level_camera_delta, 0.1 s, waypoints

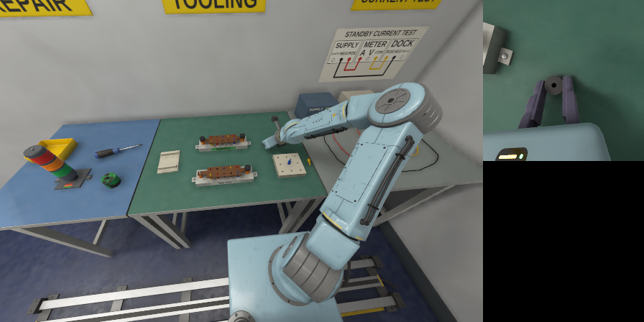R 145 569 610, -38 76 53, 81 0 58, 25. Base. Camera 585, 0 77 64, 100 0 0

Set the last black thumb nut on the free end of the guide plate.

R499491500499500500490 B500500500
